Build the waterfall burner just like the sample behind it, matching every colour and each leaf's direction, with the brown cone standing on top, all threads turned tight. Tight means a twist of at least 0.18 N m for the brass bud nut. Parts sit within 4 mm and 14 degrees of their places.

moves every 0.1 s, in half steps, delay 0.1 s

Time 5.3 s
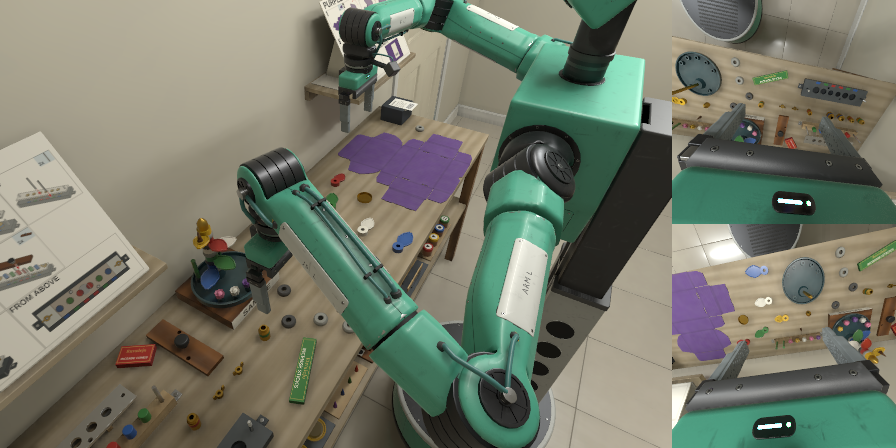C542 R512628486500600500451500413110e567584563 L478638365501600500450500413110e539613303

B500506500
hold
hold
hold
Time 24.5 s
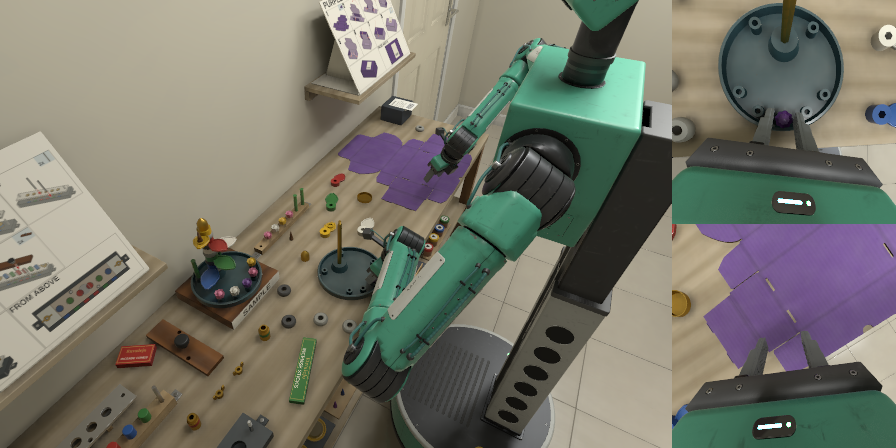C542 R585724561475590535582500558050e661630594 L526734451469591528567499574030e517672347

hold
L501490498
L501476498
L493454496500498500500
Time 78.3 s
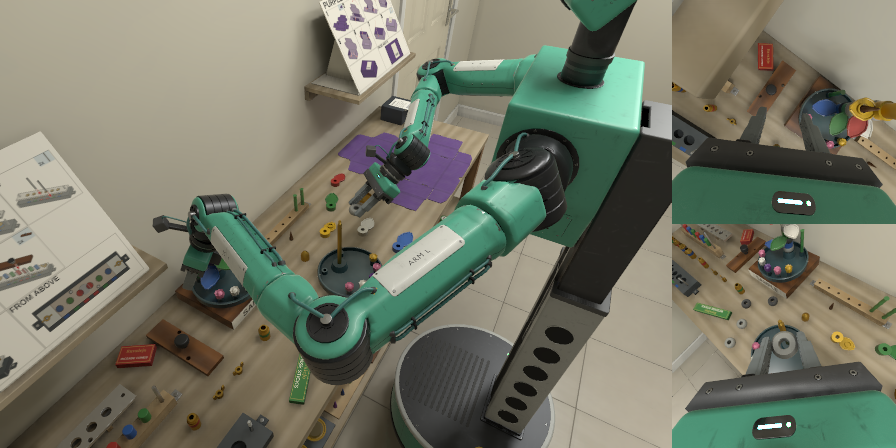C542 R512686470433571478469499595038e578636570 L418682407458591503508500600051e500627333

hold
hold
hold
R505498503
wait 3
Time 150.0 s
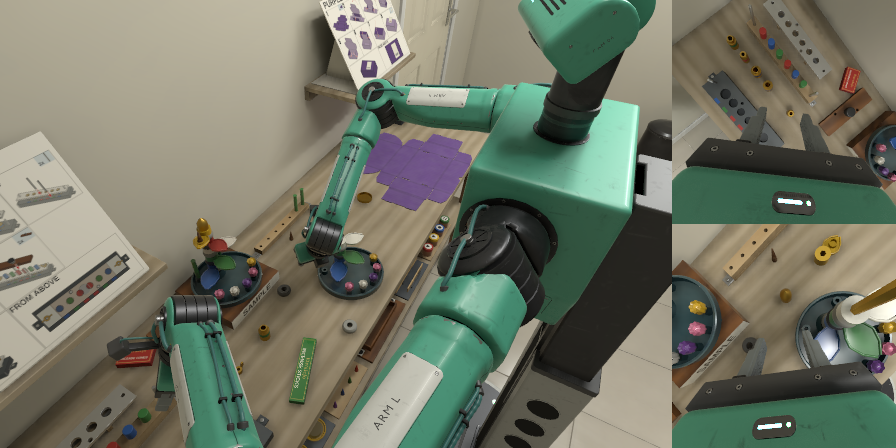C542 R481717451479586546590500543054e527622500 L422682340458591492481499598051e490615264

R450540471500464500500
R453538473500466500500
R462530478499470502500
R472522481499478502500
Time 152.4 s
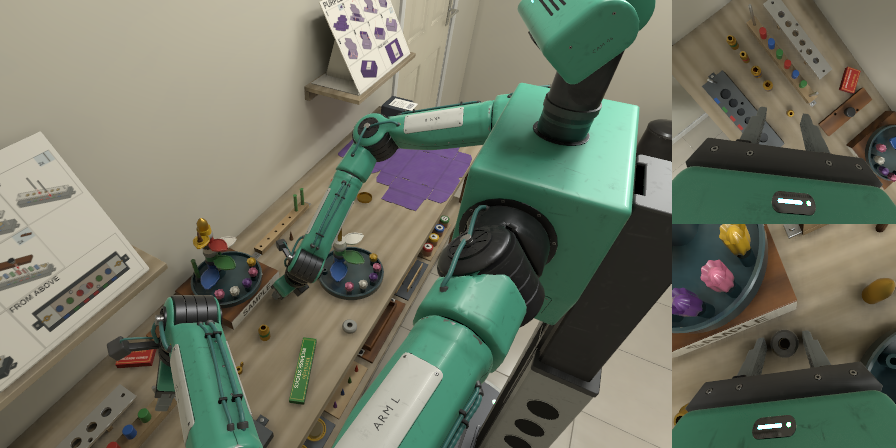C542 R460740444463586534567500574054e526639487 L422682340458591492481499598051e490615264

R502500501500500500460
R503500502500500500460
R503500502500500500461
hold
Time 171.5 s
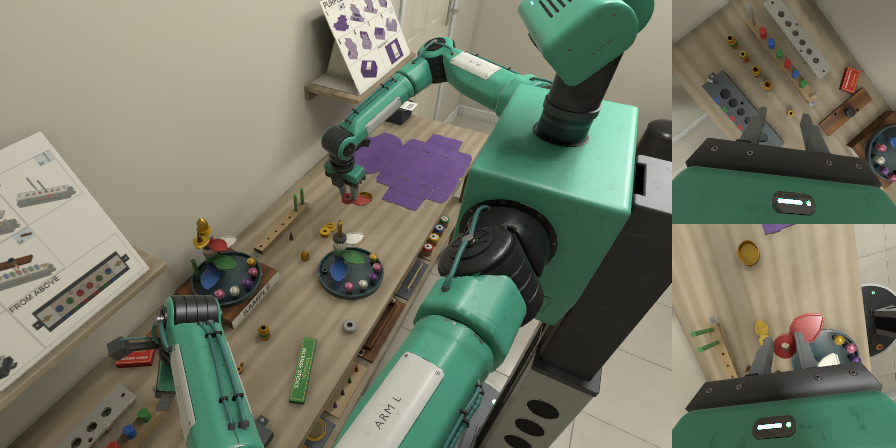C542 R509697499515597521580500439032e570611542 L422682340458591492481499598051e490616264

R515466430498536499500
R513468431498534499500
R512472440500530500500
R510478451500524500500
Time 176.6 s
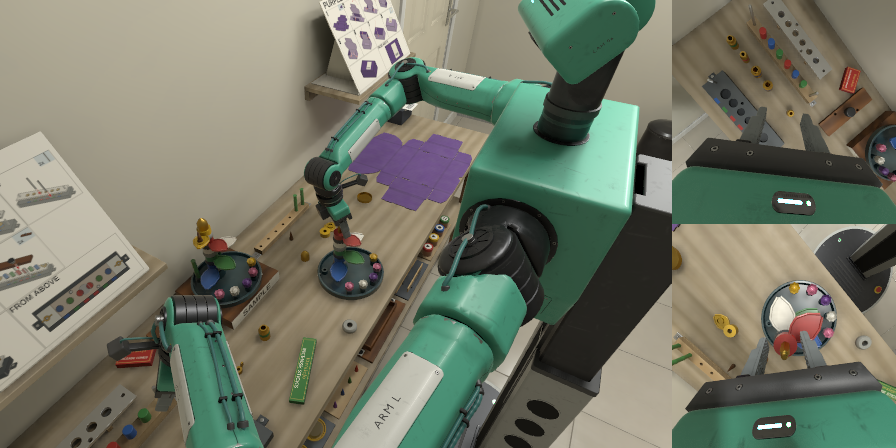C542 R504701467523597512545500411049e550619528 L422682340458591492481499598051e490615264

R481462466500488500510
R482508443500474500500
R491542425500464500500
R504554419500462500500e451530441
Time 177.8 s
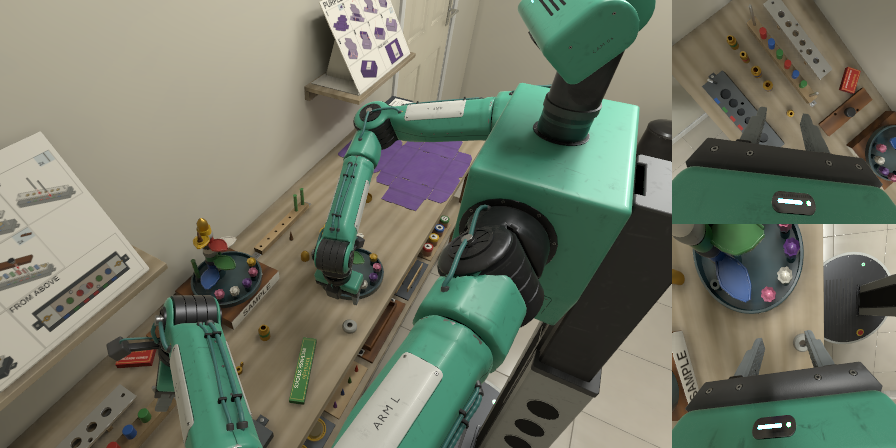C542 R505723421510597524592500461060e526634493 L422682340458591492481499598051e490615264

R510532451500478500500
R510524464500484500500
R507514476499488502500
R506510485499492502500
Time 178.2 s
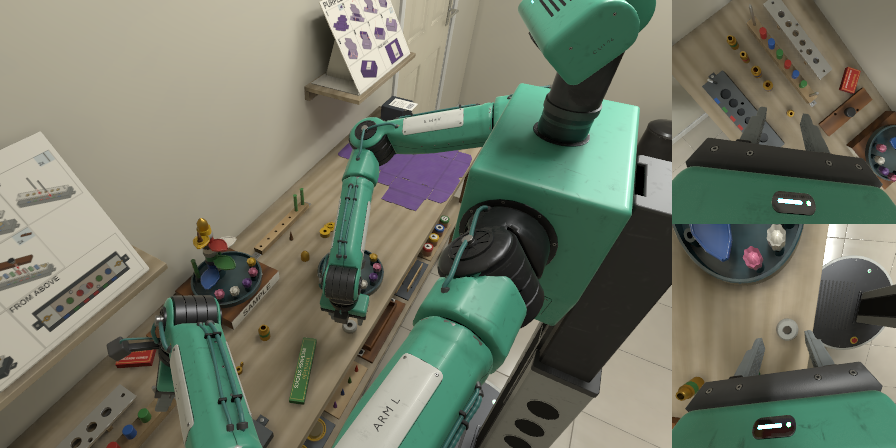C542 R507730411506596525597500476060e523638481 L422682340458591492481499598051e490615265

R504506489500496500500
R504502493500498500500
R502500497
hold
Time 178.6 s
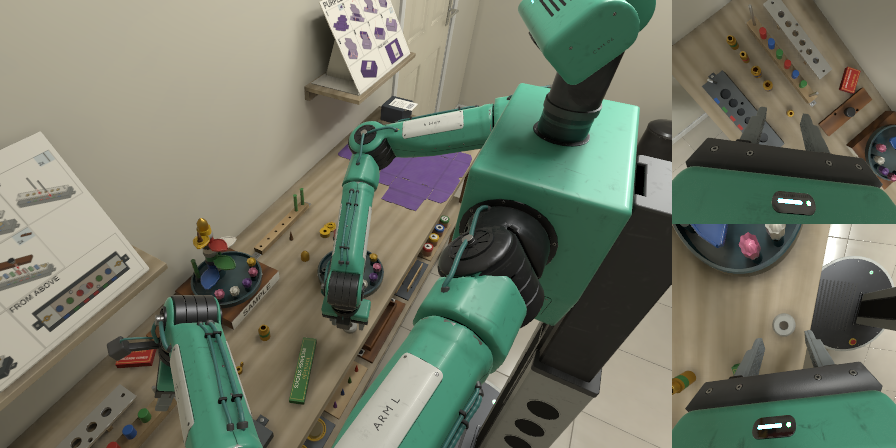C542 R507731409505597526598500479060e523640478 L422682340458591492481499598051e490615265

hold
hold
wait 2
R506506510500500500497
R508518521500500500494
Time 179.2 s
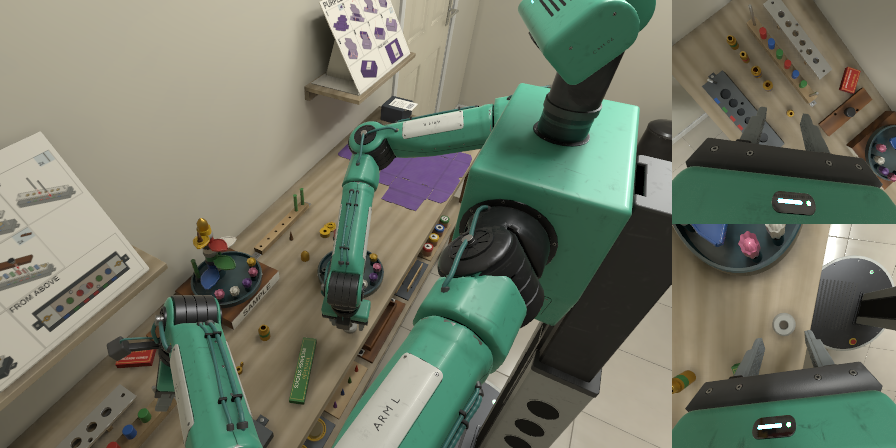C542 R507731409505597526598500479060e523640478 L422682340458591492481499598051e490615265

R510528527
R511534525
R507532516
R504526505
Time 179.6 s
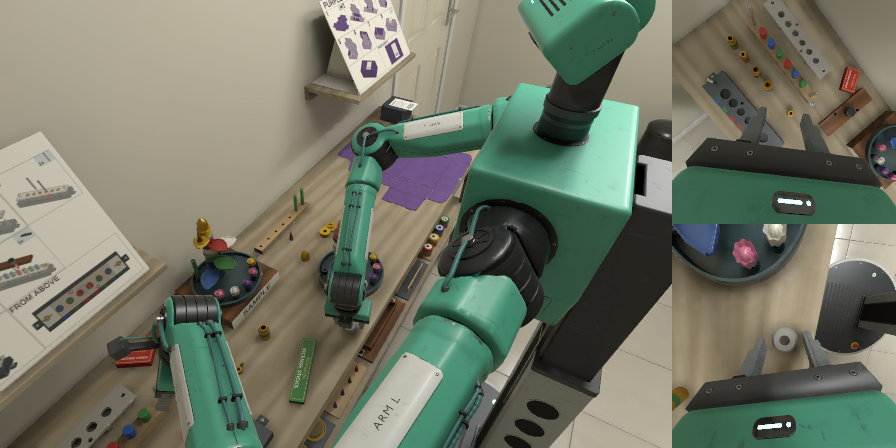C542 R509738414506597526598500479054e525642481 L422682340458591492481499598051e490615265

R502514501
hold
hold
R504498500500500500460
R502498501500500500460
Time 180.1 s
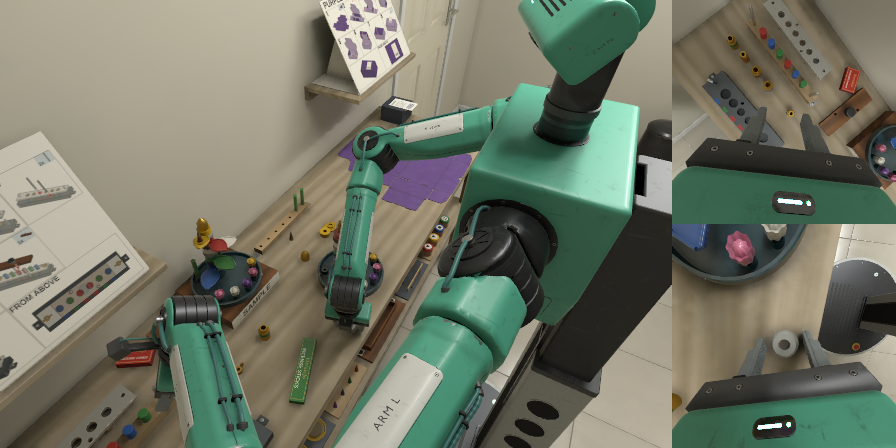C542 R509741414506597526598500479054e526645481 L422682340458591492481499598051e490615265

R502500501500500500460
R503500499500500500490
R503498499499500502490
R503498499499500502490
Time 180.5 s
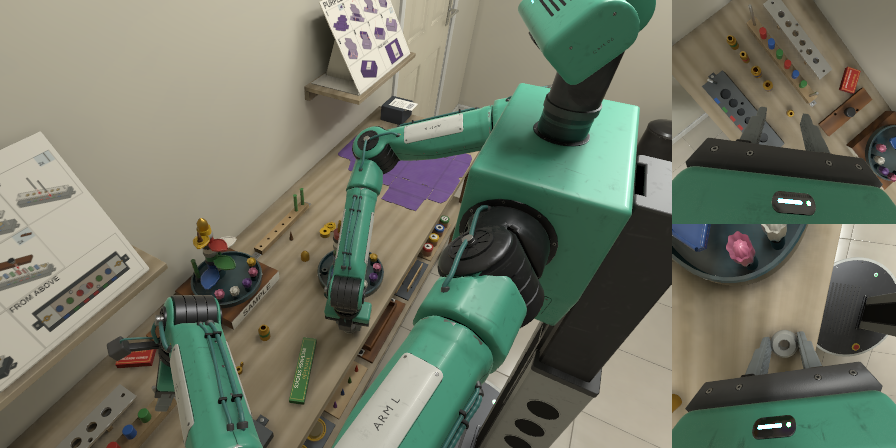C542 R509741414506596526598500479039e526645481 L422682340458591492481499598051e490615265

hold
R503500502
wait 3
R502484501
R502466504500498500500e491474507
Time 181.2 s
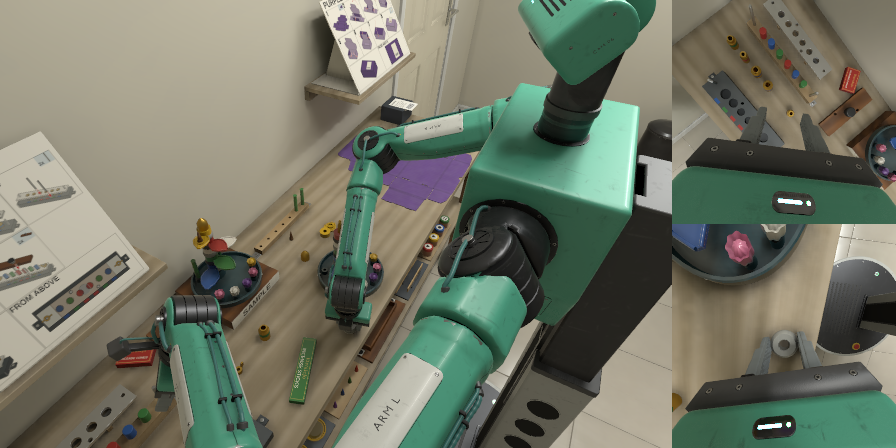C542 R509741414505597525598500479039e526645481 L422682340458591492481499598051e490615265

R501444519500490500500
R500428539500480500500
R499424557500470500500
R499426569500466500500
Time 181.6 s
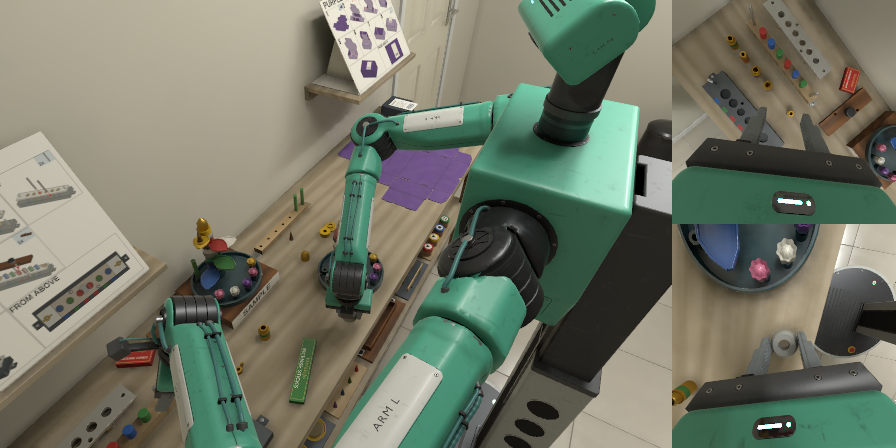C542 R508730418503597526599500487039e525636487 L422682340458591493481499598051e490615265

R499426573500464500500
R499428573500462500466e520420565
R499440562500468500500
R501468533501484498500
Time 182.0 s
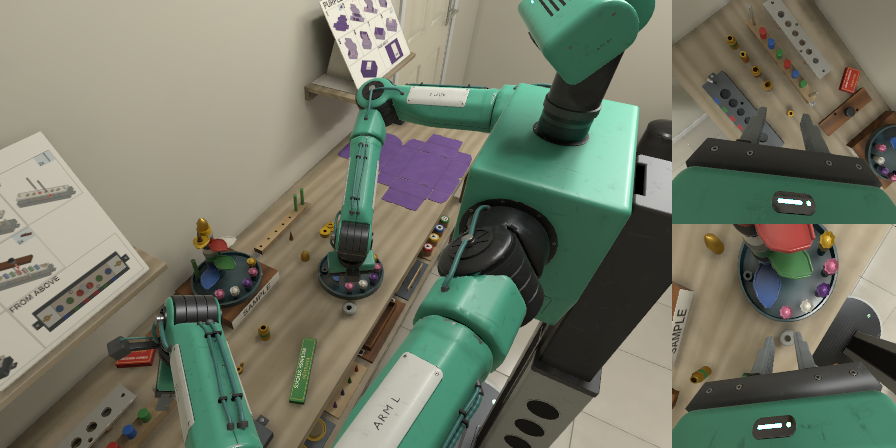C542 R508714434496597525599501515027e528619502 L422682340458591492481499598051e490615264

hold
hold
R502510492500500500509
R505522484500500500530
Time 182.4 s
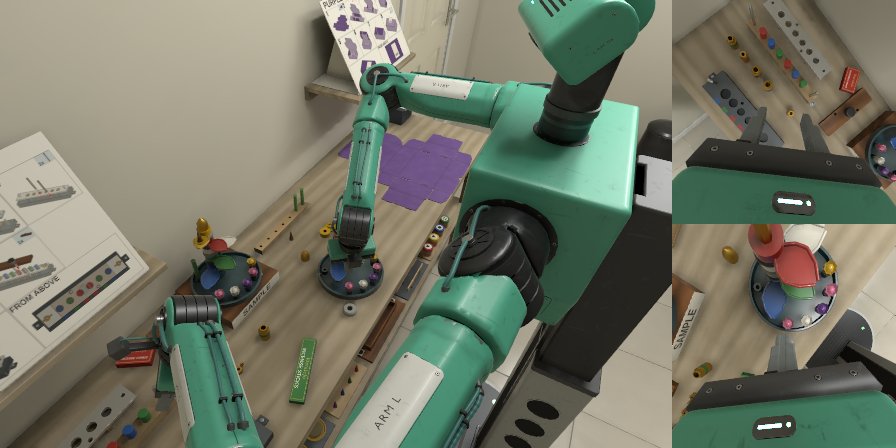C542 R507710438495597525598500522000e530615506 L422682340458591492481499598051e490615264

R506542471
R505558459500502500519
R505560456
R504554461501500503508
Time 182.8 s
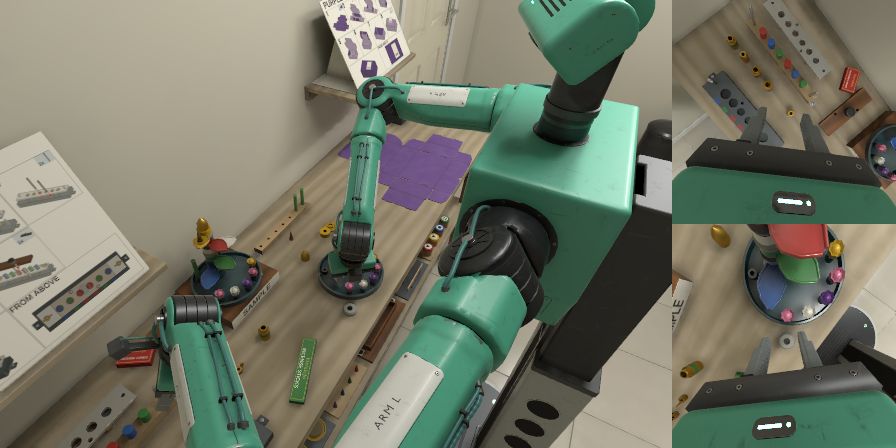C542 R508719432495597525598499521047e527622499 L422682340458591492481499598051e490615264

R506542471
R505528480499500502505
R504518489
R502514492500500500500
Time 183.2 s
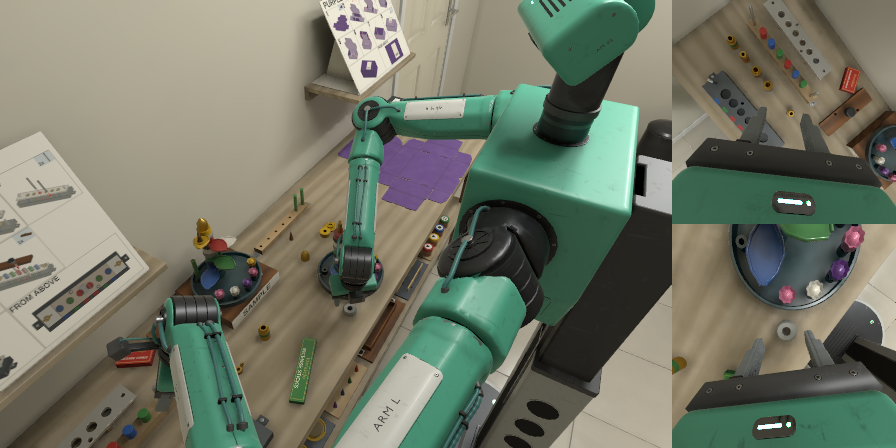C542 R508728425494597525598500521060e525631492 L422682340458591492481499598051e490615264

R503508495
hold
R503498499
hold
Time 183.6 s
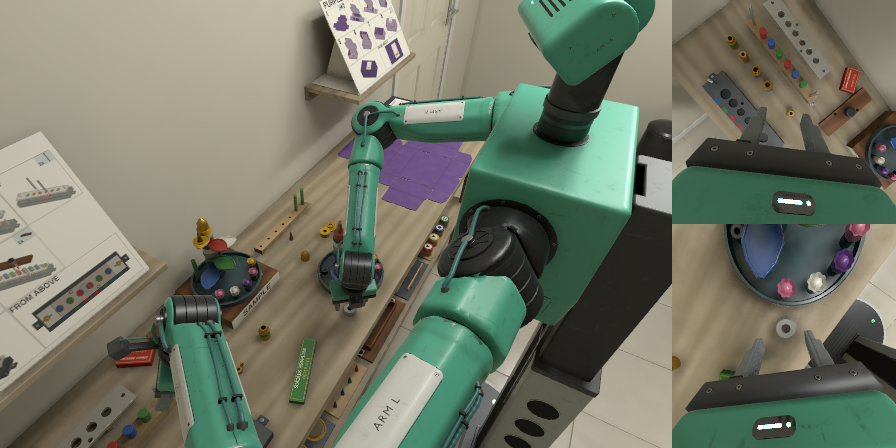C542 R509731424495597525598500521060e525633490 L422682340458591492481499598051e490615265

hold
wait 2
R502508508500500500497
R503520515500500500494
R503532518e505512503
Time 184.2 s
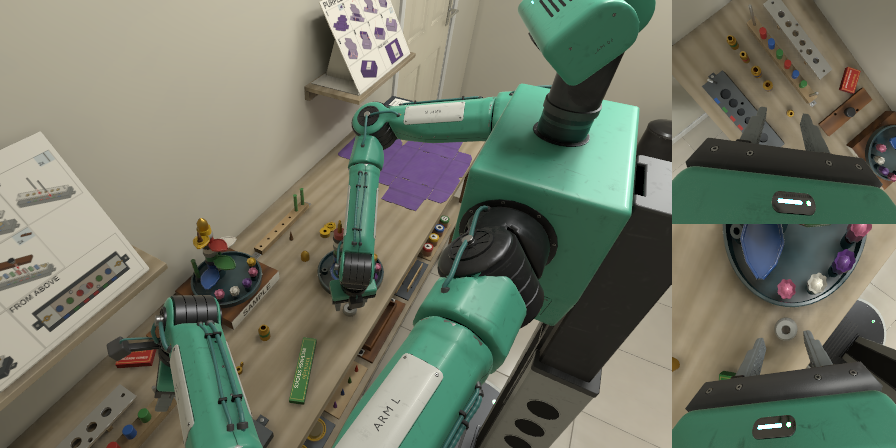C542 R508732425495597525598500521054e525633491 L422682340458591492481499598051e490615264

R503536518e504514500
R505532512
R501526505
R502514501
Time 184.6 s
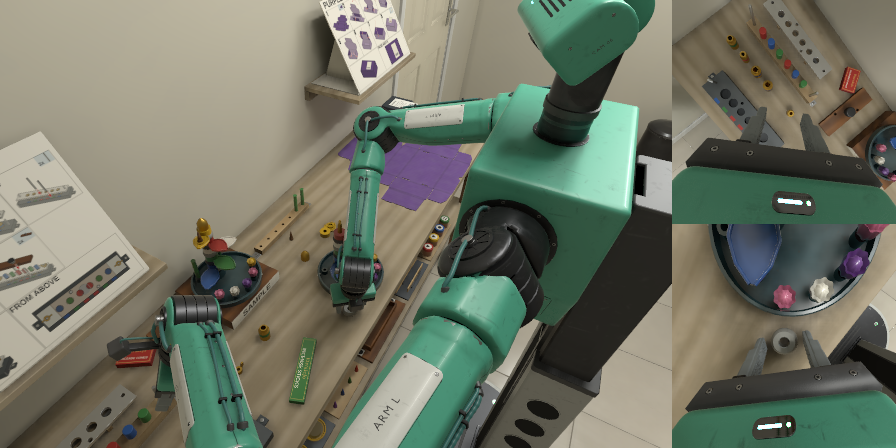C542 R509739427495597525598500521054e526636491 L422682340458591492481499598051e490615264

hold
hold
R503498502500500500460
R502498501500500500460
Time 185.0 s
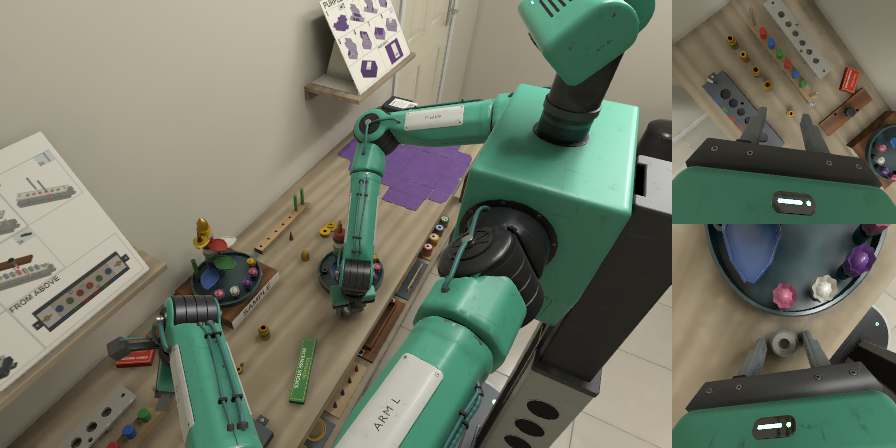C542 R509741427495597525598500521053e527638491 L422682340458591492481499598051e490615264

R502498501500500500460
R502498501500500500490
R502498501499500502490
R502498501499500502490
hold
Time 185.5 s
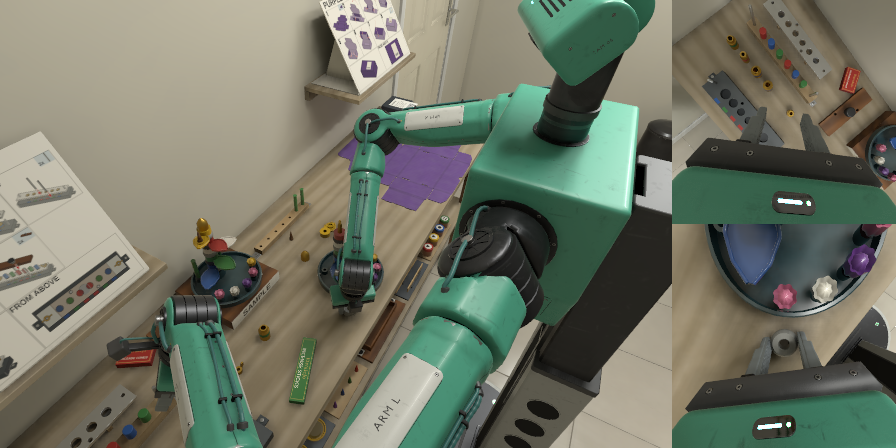C542 R508741428495597525598500521039e527637491 L422682340458591492481499598051e490615264

hold
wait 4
R503484499
R503464502
R501438514500492500500
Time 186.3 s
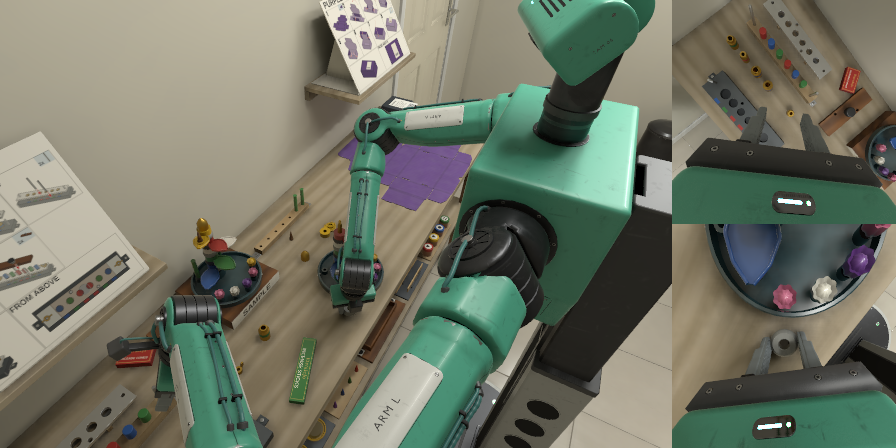C542 R508740427494597525598500521039e527637491 L422682340458591492481499598051e490615264

R498418531500482500500
R497408545500474500500e505414547
R496404554500470500500
R497404556500468500500
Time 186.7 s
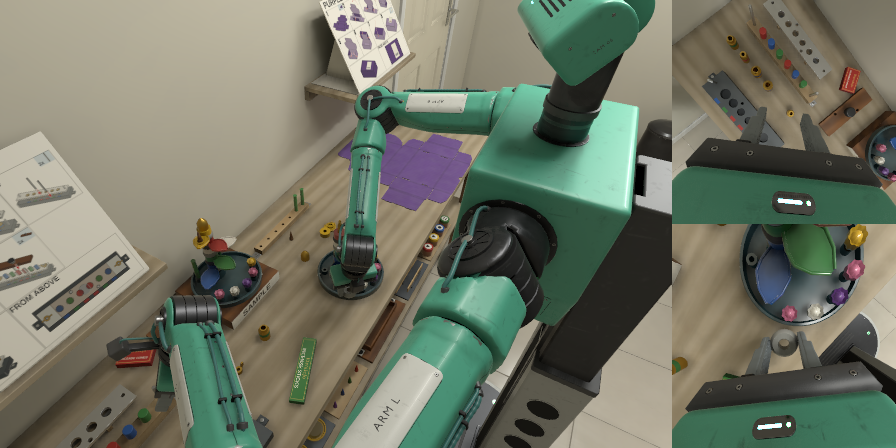C542 R508723434491597524594500533039e527623500 L422682340458591492481499598051e490615264

R497406556500466500500
R497406556500466500500
R498408559502466501500
R502426559502470501500
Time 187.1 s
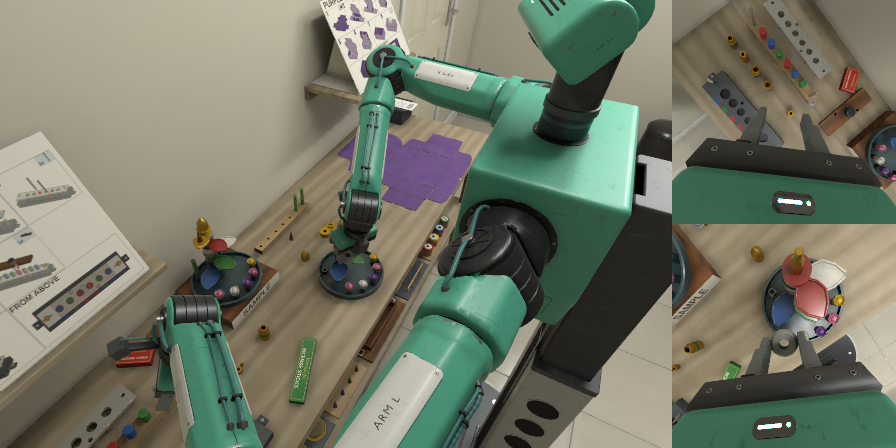C542 R507703446485597521583501556039e535603513 L422682340458591492481499598051e490615264

R504448556500476500500e552444546
R505466547500482500500
R506476534500488500500
R505482524500492500500
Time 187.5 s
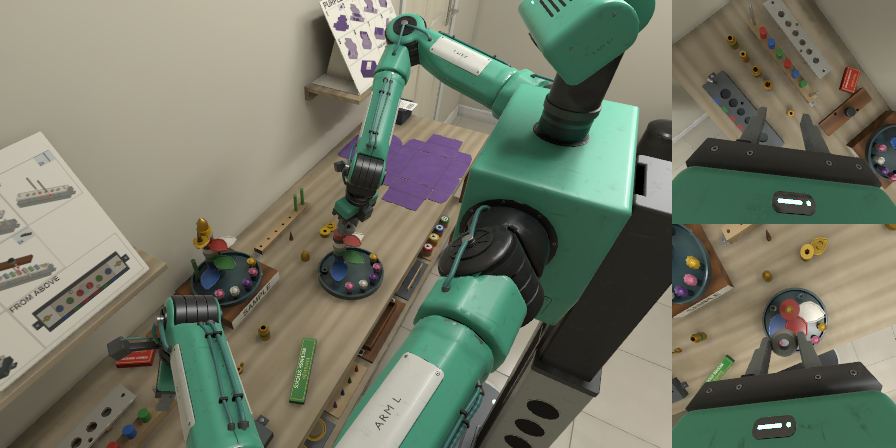C542 R507690458481597518571500571039e546590523 L422682340458591492481499598051e490615264

R503488518500494500500
R503492511
R503496506
hold
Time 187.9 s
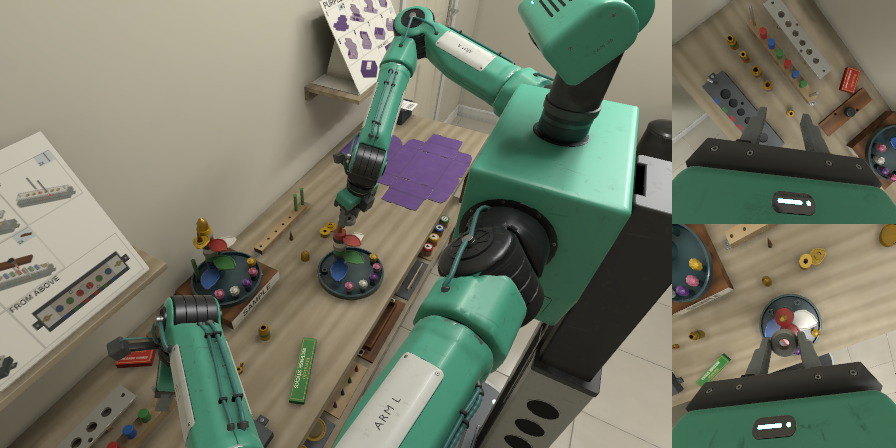C542 R507688462481597517567500574039e550588526 L422682340458591492481499598051e490615264

R503498502
hold
R503498499500498500500
hold
hold
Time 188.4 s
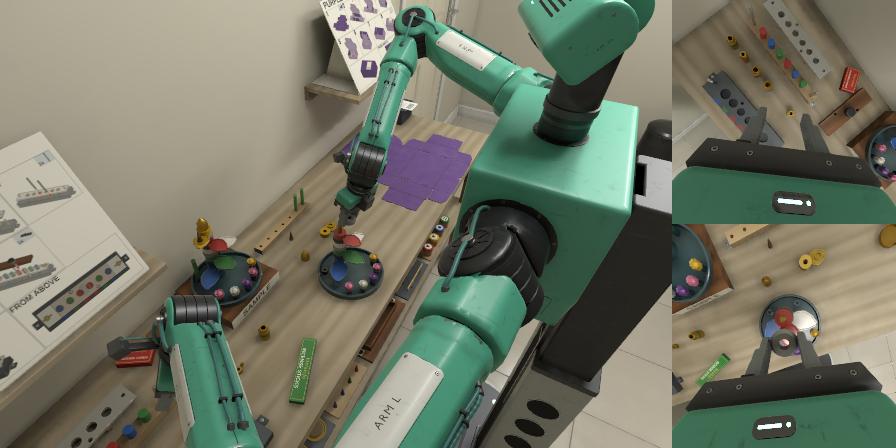C542 R507687462481597517567500575039e550588527 L422682340458591492481499598051e490615264

R503498502
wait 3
R491500511
R481502521
R478510526
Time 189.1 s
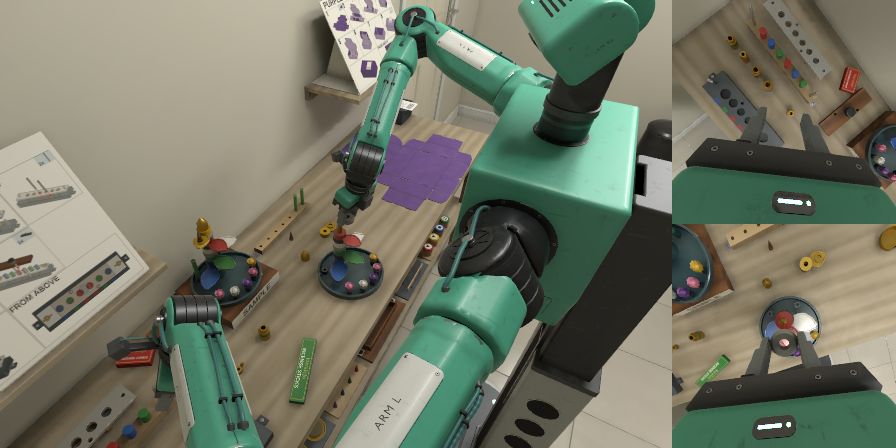C542 R505688463481597517566500575039e551588527 L422682340458591492481499598051e490615264

R479516525
R486520515
R499522506
R504522500
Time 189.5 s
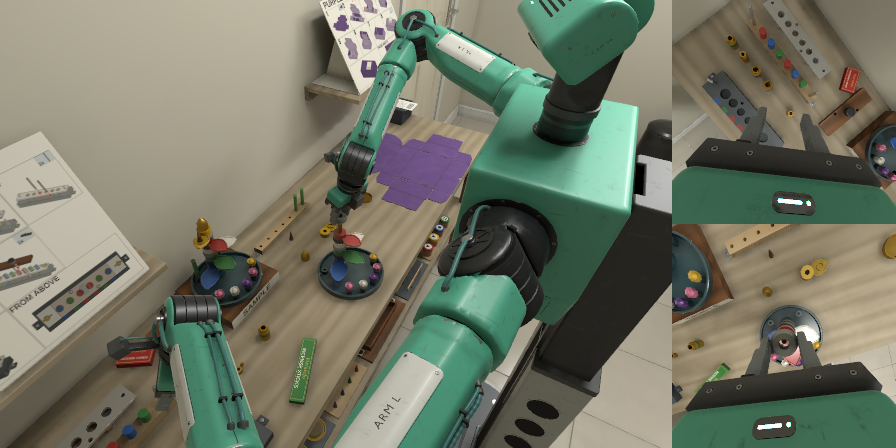C542 R501692468481597517567500575039e551590528 L422682340458591492481499598051e490615264

R503522499
R503528499e488516493
R503534502
R503530502
